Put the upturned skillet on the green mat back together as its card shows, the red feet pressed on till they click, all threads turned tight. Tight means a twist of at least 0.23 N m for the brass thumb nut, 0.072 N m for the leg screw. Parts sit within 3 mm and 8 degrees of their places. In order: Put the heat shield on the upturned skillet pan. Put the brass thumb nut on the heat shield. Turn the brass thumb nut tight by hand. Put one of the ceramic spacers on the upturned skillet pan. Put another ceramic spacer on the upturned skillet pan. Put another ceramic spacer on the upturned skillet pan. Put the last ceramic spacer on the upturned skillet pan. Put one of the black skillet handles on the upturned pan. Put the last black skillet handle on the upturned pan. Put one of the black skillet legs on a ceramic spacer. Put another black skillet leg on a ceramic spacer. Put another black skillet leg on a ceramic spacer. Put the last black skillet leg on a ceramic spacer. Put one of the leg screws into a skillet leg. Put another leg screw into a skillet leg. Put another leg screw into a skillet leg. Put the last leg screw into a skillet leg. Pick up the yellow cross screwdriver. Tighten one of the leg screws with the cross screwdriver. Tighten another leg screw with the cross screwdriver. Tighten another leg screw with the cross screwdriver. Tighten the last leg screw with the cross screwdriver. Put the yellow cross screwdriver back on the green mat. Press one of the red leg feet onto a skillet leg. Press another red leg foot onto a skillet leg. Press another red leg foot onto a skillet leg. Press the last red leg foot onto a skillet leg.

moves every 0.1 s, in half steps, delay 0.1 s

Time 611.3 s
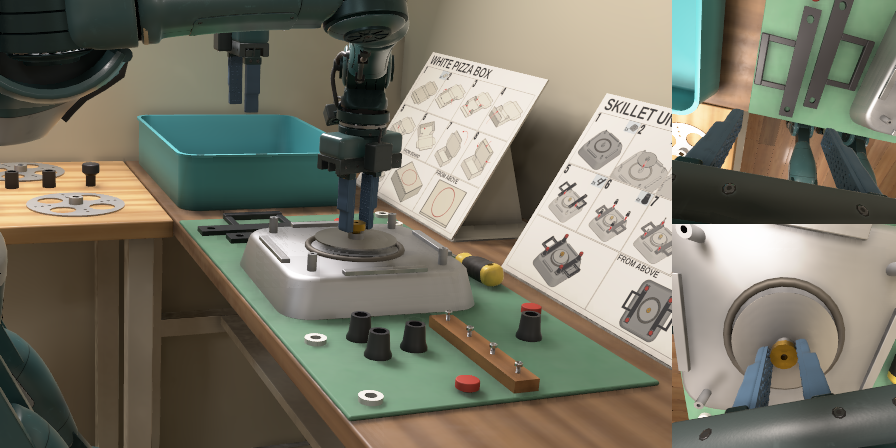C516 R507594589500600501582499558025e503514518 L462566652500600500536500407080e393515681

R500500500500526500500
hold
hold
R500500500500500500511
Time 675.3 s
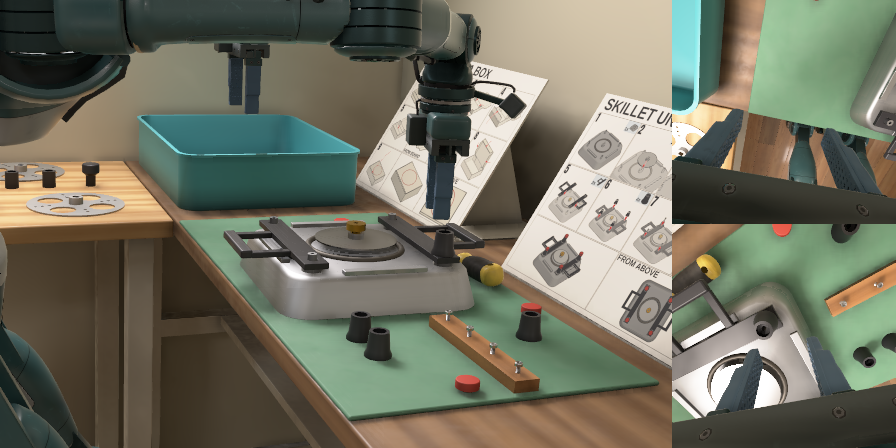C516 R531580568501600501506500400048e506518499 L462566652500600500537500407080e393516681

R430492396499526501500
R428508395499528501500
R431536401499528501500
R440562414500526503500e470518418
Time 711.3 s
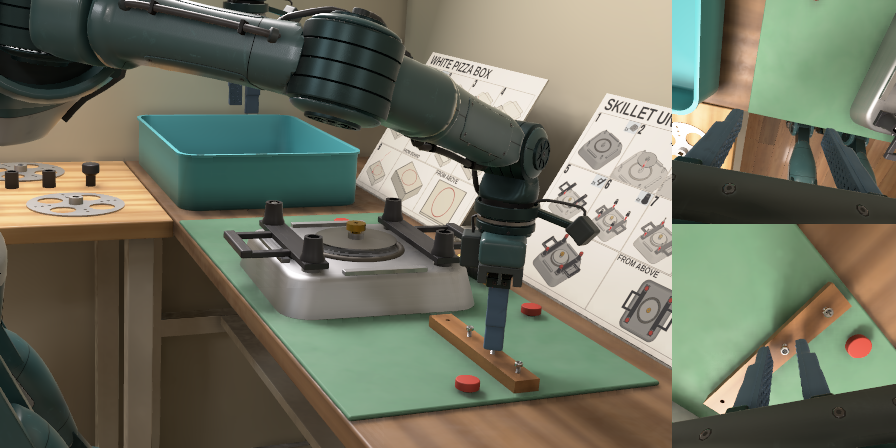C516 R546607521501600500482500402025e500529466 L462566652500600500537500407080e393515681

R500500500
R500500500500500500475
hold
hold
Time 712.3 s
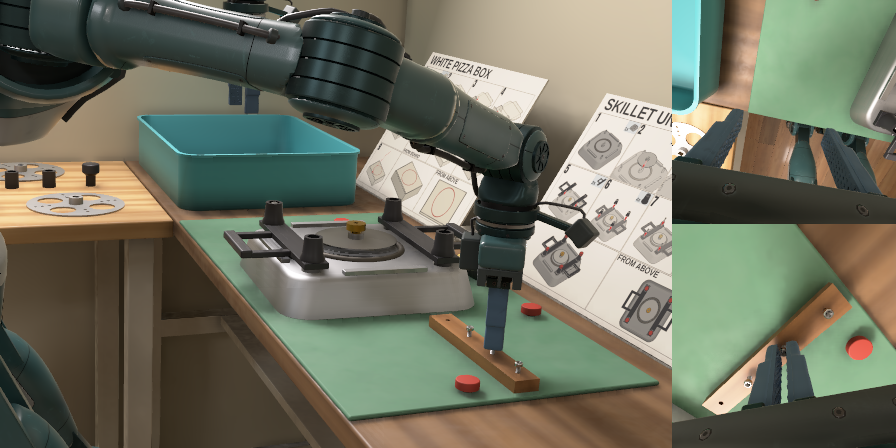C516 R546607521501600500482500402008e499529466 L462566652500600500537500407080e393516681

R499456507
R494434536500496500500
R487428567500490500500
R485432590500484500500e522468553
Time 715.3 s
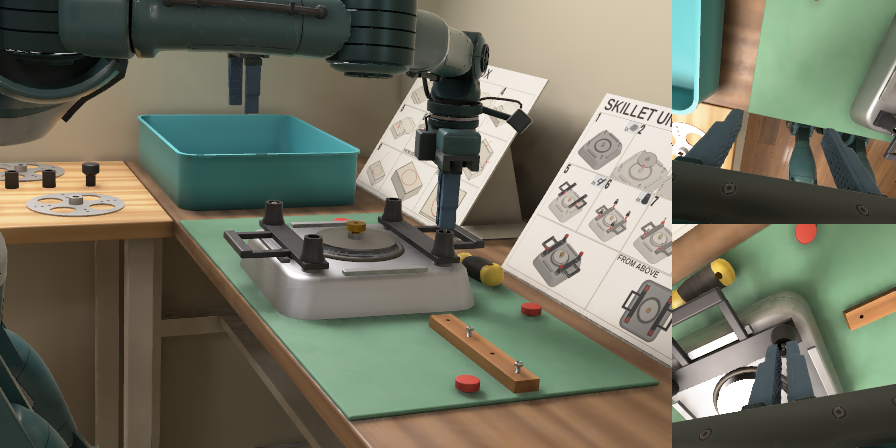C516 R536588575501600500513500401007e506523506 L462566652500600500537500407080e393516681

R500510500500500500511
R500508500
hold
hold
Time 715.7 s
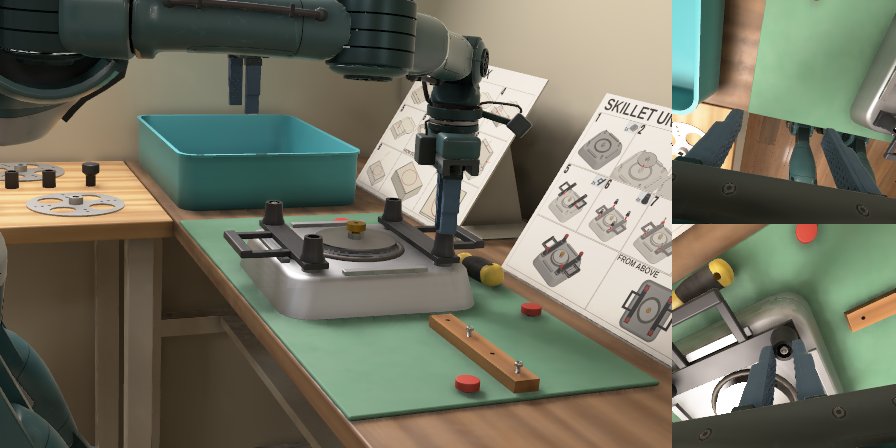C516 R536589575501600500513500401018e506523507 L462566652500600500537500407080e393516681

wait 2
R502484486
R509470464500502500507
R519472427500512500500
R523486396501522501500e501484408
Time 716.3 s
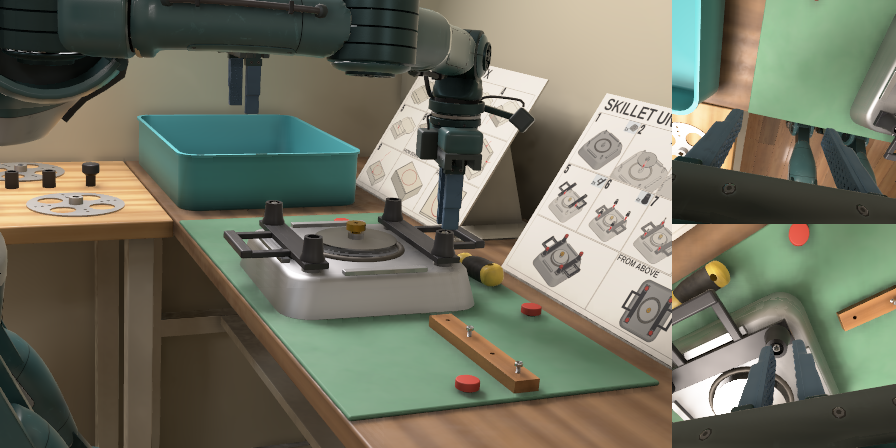C516 R537586572501600500512500401024e506522503 L462567652500600500537500407080e393516681

R527498380501528501500e494488396
R527504377500530500500
R528510376499530501500
R528510379499532501500
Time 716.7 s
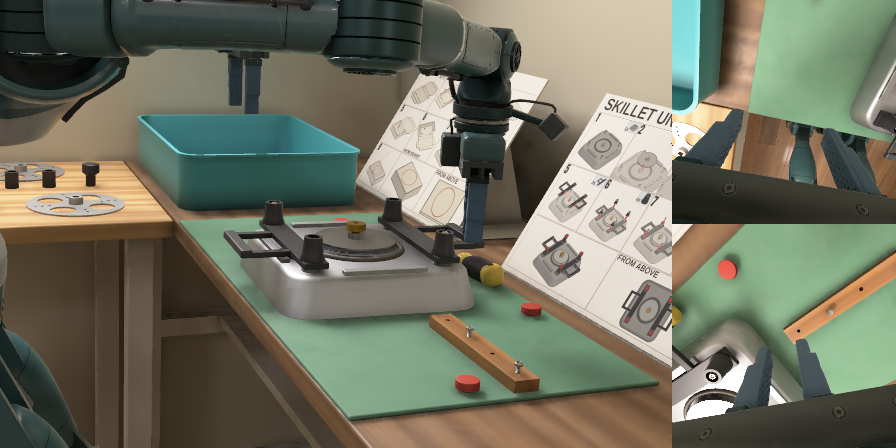C516 R542585548501600501493501400025e505520482 L462567652500600500537500407080e393516681

R527516377499532501500
R527520380500530500500
R526530390500526500500
R521538410500518500500
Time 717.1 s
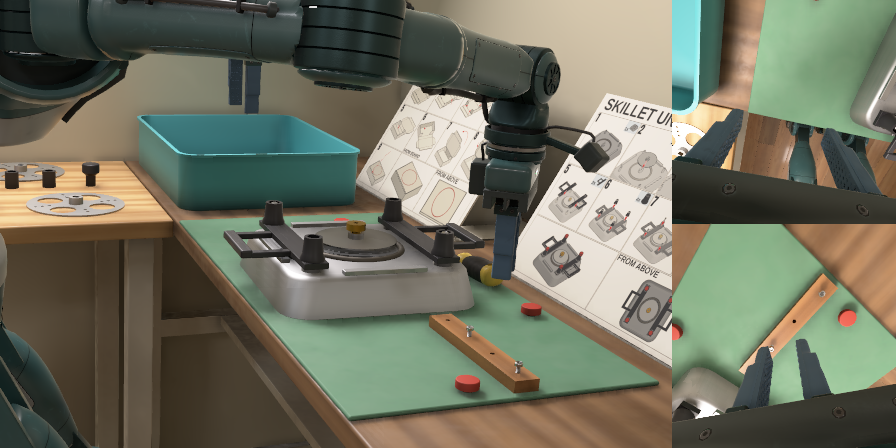C516 R548588521501600501470501404025e499521464 L462566652500600500537500407080e393516681

R511540444499510501500
R506536476
R503522494
hold
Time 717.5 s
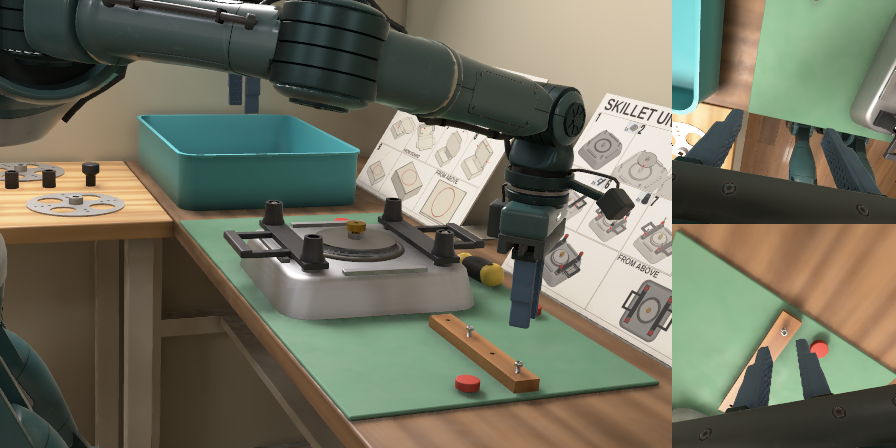C516 R551596508500600501462501408025e496524459 L462566652500600500537500407080e393516681

R500500500
hold
R500502500
R499516501
R499532501e502508504
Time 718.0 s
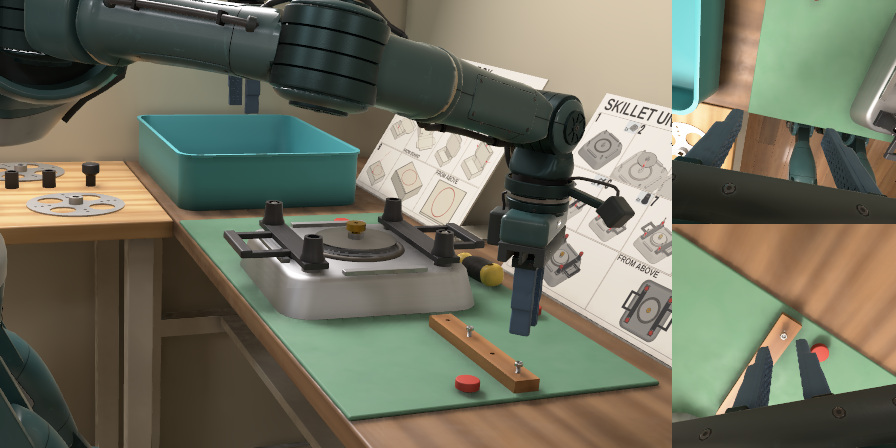C516 R551597508500600500462500408025e496525459 L462566652500600500537500407080e393516681

R500542500e505506510
R501540501e502512507
R499530501e502512507
R500520500
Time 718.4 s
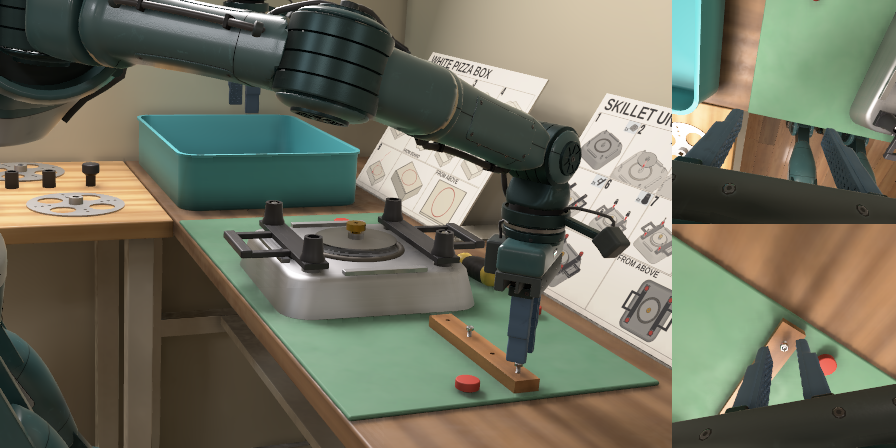C516 R551606508500600500462500408025e497527460 L462566652500600500537500407080e393516681

hold
R500504500
hold
R500500500501500499475
hold
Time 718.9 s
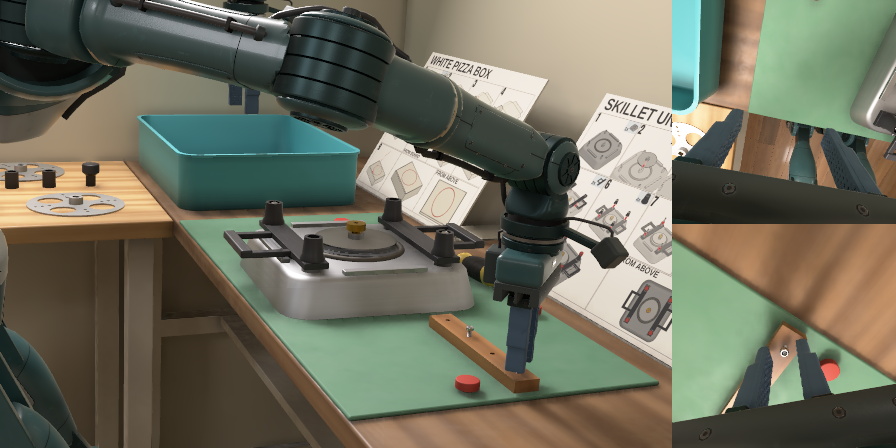C516 R551608508500600500462500408025e497528461 L462567652500600500537500407080e393515681

hold
hold
hold
hold
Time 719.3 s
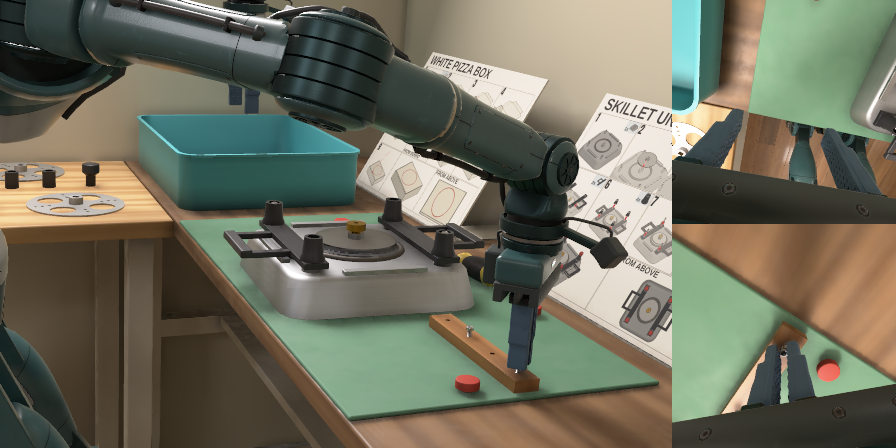C516 R551608508501600501462501408008e497528461 L462566652500600500537500407080e393515681

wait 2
R499474501
R492448506500498500500
R467434529500486500500
R438436557499472501500
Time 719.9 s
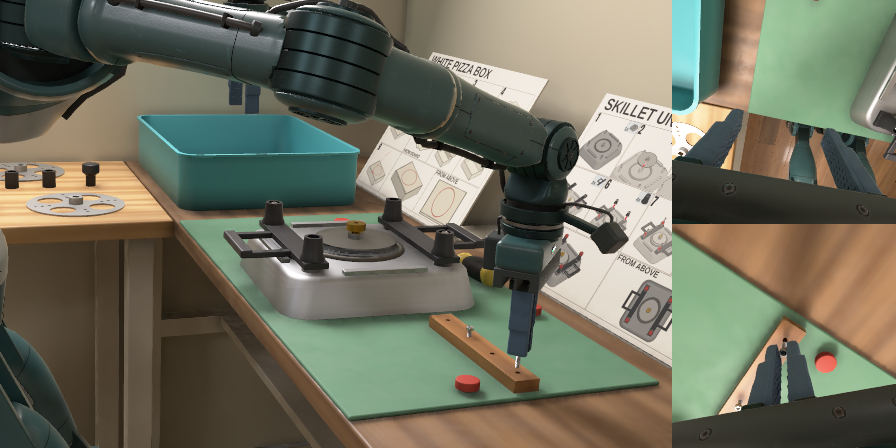C516 R551602509501600501462501407008e496526459 L462566652500600500537500407080e393515681

R421442574499458501500
R412450579500450500500
R409458582500446500500e509478519 Le500502500
R408462584499446501500e517480532
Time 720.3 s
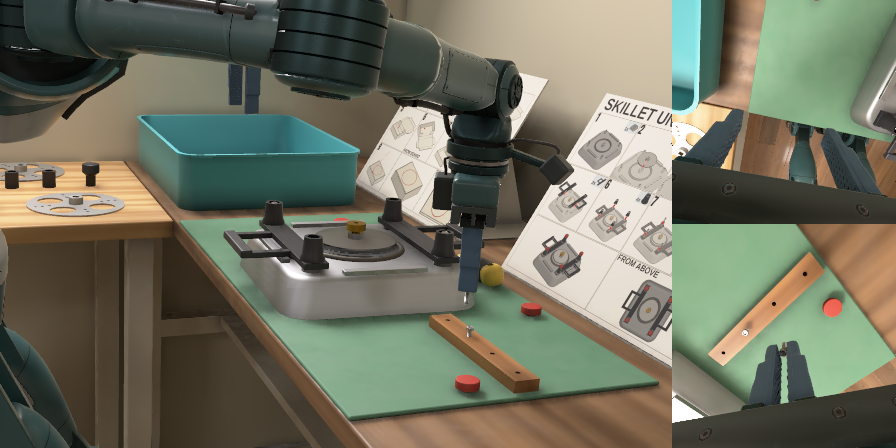C516 R535590523501600500490501401008e496521459 L462566652500600500537500407080e393515681

R409464582500446503500e518480539
R409462582501446501500
R408466581499446501500
R411466581499448501500
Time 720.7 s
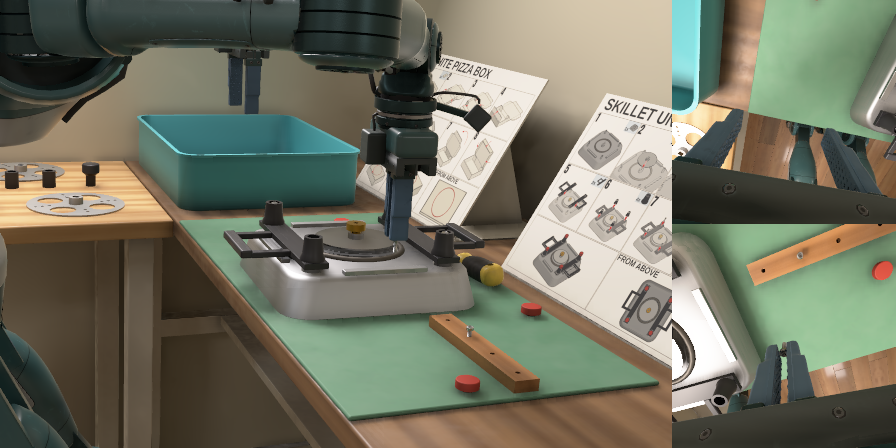C516 R516582541501600500530500405008e500517467 L462567652500600500537500407080e393516681

R415472577501458501500
R425480569501468501500
R449498546500482500500
R473512524
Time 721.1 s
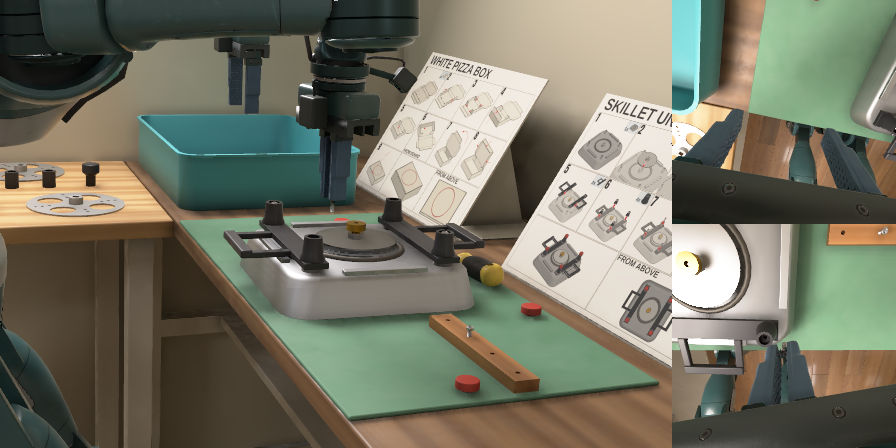C516 R497576557501600500559500419008e505514482 L462566652500600500537500407080e393516681

R489512509
R497504503501500501500
hold
hold
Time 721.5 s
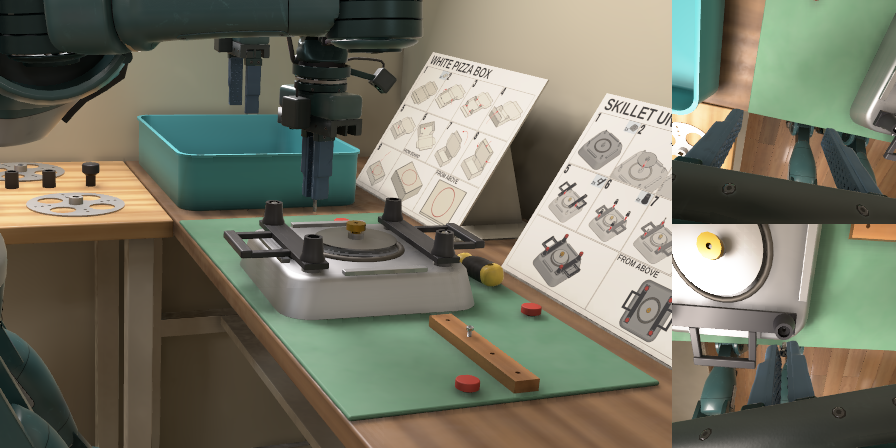C516 R494577560501600500561500421008e505515486 L462566652500600500537500407080e393516681

R503514500
R503530500499500499500
R500536500
R500534500e501510501
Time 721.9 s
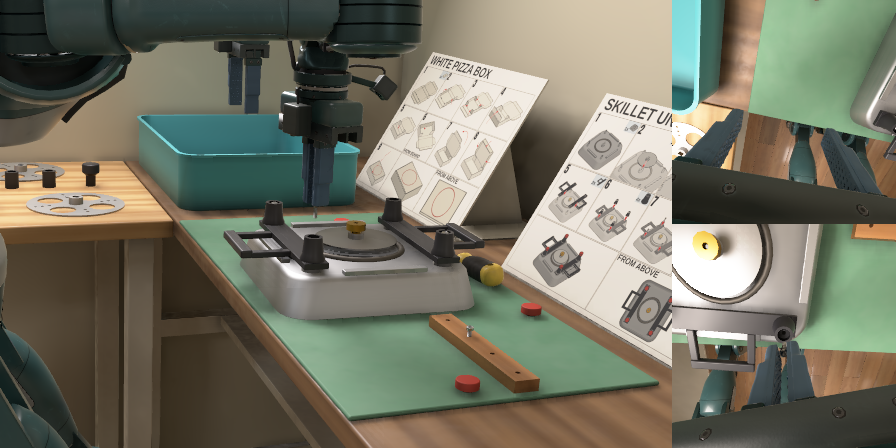C516 R494580560501600500561500421008e506517486 L462566652500600500537500407080e393516681

R500532500e501508501
R500526500
R500518500
R500510500
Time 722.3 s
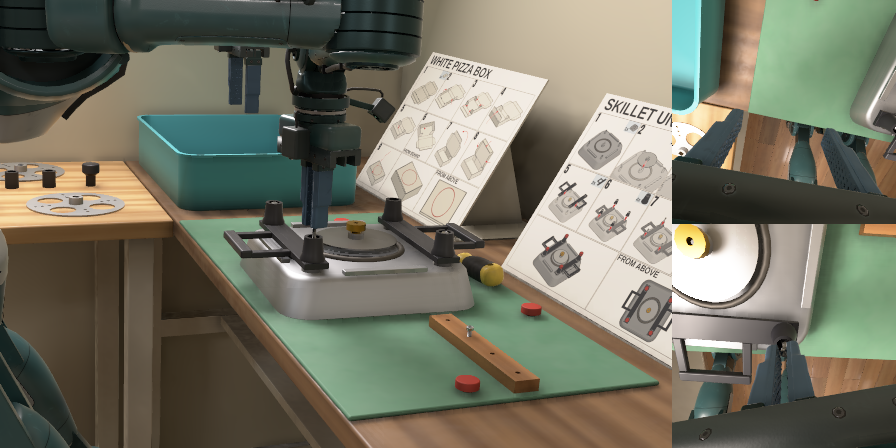C516 R494587560501600500561499421008e506519487 L462566652500600500537500407080e393515681

R500504500
hold
hold
hold
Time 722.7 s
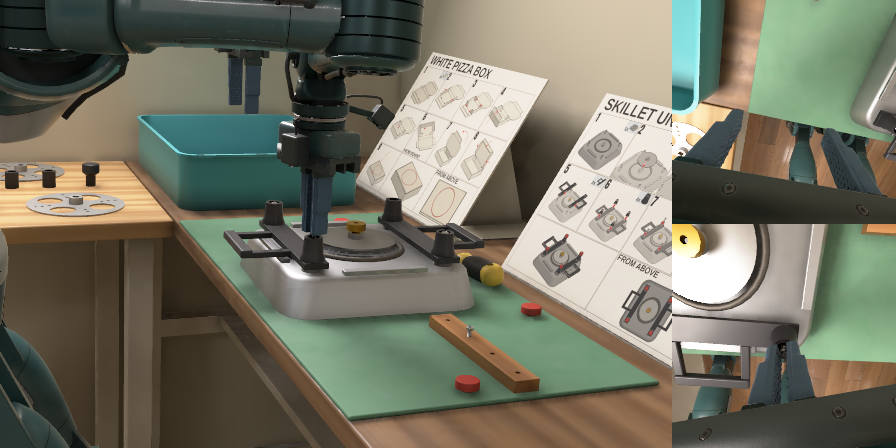C516 R494588560501600500561499421008e506520487 L462566652500600500537500407080e393515681

R500504500
R500508500500500500510
hold
hold
hold
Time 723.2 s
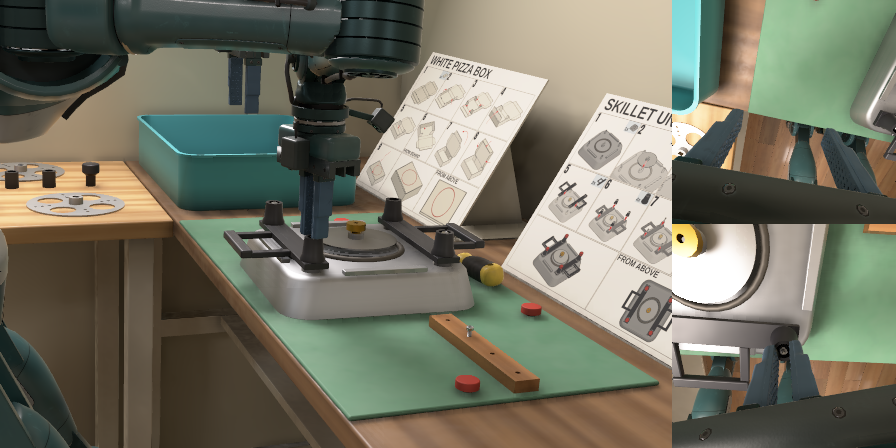C516 R494590560501600500561499421018e506520487 L462566652500600500537500407080e393515681

hold
hold
R512484492
R529472483501502499507
R561474464501512496500
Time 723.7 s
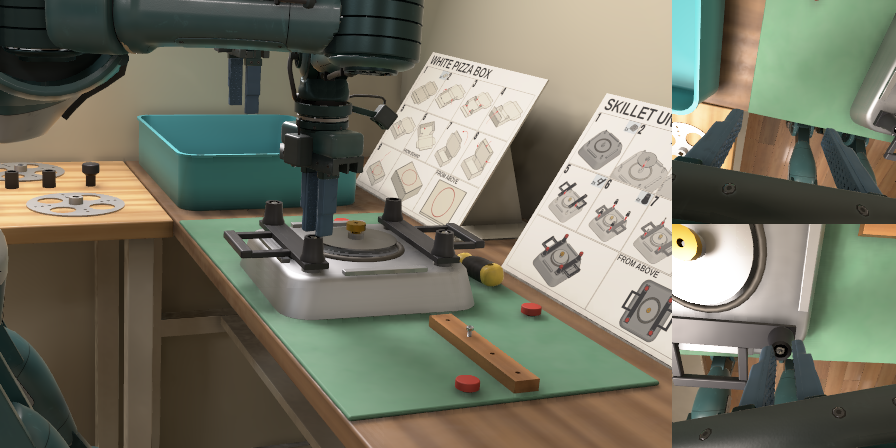C516 R496587559501600500561499421019e506520486 L462566652500600500537500407080e393515681

R590488447501522496500
R604500438503530494500
R605510437504532493500
R605516437504532493500
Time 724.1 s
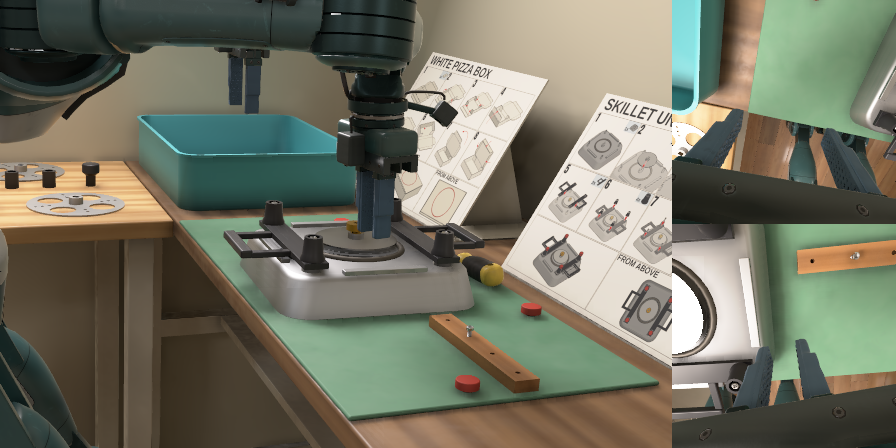C516 R515585548505600501546499411025e503518475 L462566652500600500537500407080e393515681

R603522440503530494500
R593534447503526494500
R578542458503520494500
R546542474
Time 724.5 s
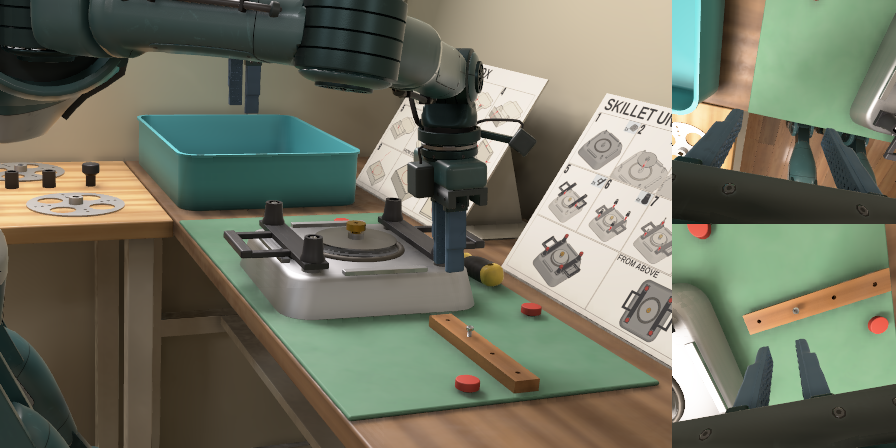C516 R536591536509600503526500404025e500521467 L462566652500600500537500407080e393515681

R519534491
R506520500
R501506501
R500500500500502500500
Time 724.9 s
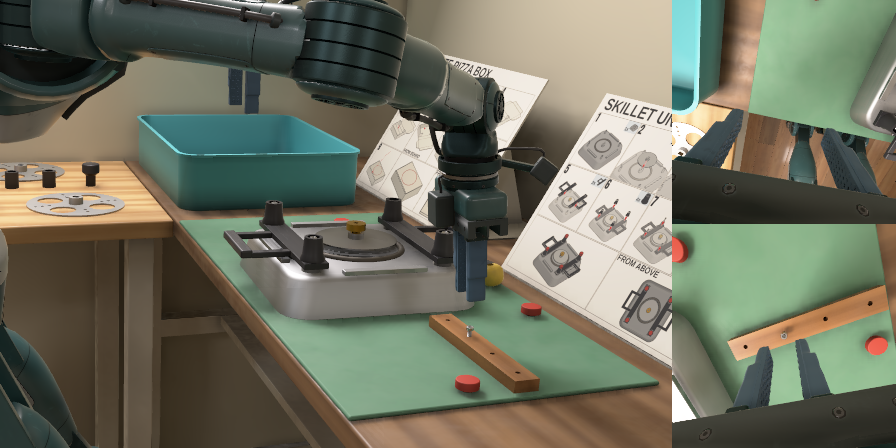C516 R540597534510599503524500403025e500524467 L462566652500600500537500407080e393515681

hold
hold
R501516501
R503534503
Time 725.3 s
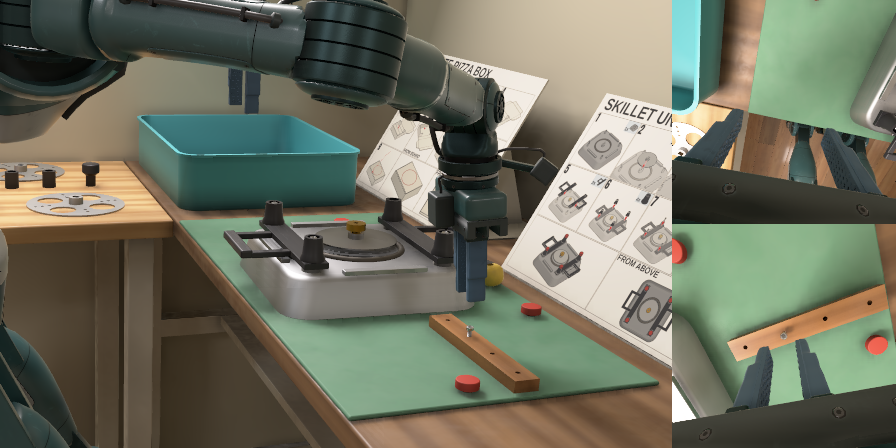C516 R540597534510599503523500403025e500524467 L462566652500600500537500407080e393515681

R504544501e505512513
R504540501
R503528500
R500518500
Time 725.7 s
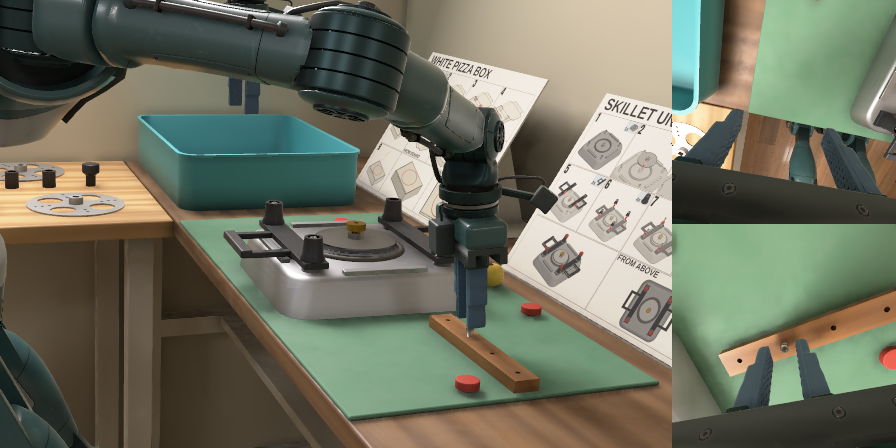C516 R541606534510599502523500403025e501527469 L462567652500600500537500407080e393516681

R500510500
hold
hold
R500500500500500500475
hold
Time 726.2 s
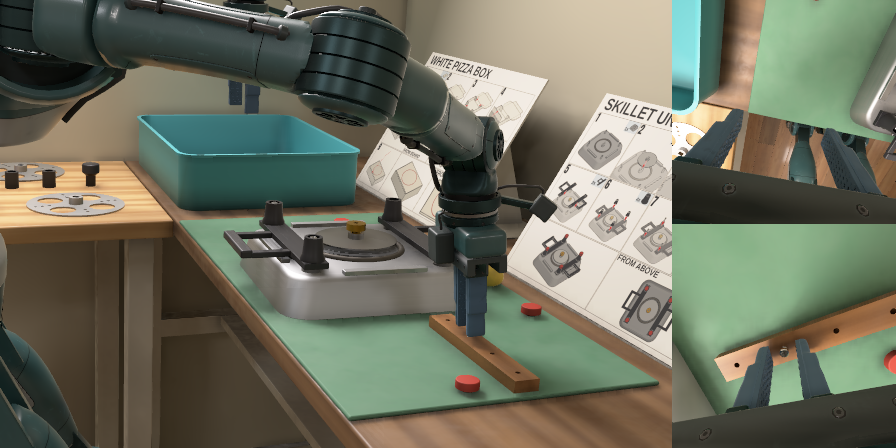C516 R541608534510599503523500403025e501528470 L462566652500600500537500407080e393516681

hold
hold
hold
hold
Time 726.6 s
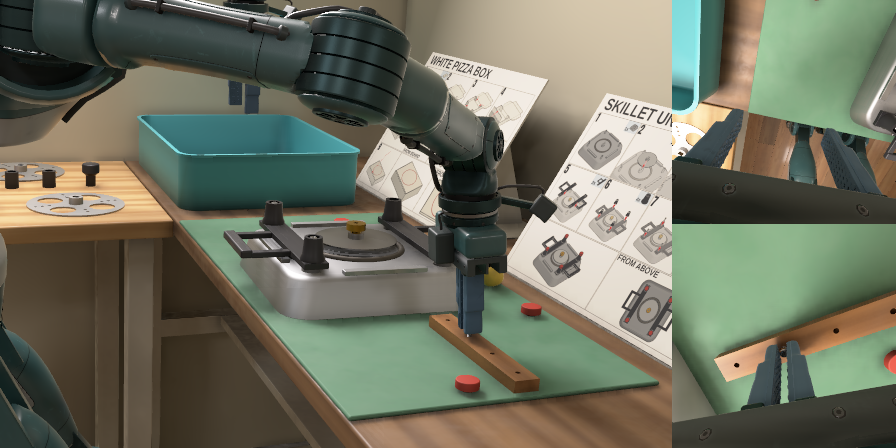C516 R541608534510599503523500403008e501528470 L462566652500600500537500407080e393516681

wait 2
R500474500
R500448506
R494426530500498500500
R485418560
